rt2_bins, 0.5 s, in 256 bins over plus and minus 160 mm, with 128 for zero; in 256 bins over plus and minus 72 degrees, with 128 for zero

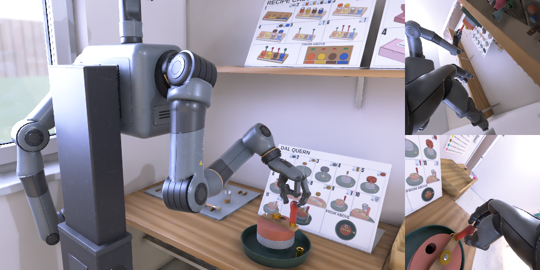R 338 -384 190, -5 -10 -99, 10 -99 10, 27, tips 17 25 124, 25 68 125, 6 69 124, -13 40 66. L 91 265 114, 88 34 32, -28 93 -22, 96, tips 17 13 122, 29 -106 123, 6 -107 125, -18 -107 121. Base. Camera -547 -792 614, 73 64 -23, 66 -75 0

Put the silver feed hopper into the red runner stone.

0 130 133 148 128 128 128 182 128 128 128 128 128 128 128 128 128 128 128 128 128 128 128 128 128 128 0 128 128 128 128 128 128 128 128 128 128 128 128 128 128 128
